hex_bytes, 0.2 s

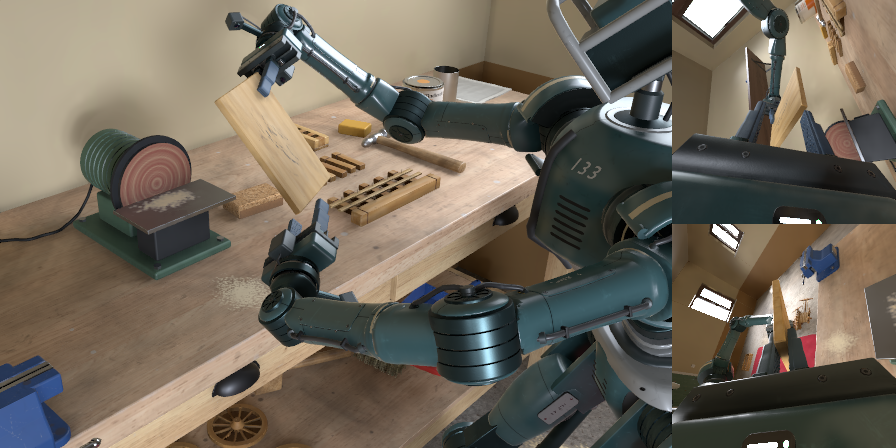R -115 404 1213, -12 30 -95, -73 62 29, 12. L -26 538 1022, 9 -19 98, -68 71 20, 50. Camera 711, 1 47 88, 100 -3 0

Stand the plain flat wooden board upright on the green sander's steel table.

92D8677CD6C484D6F8FF57FD80571F8008008008C4
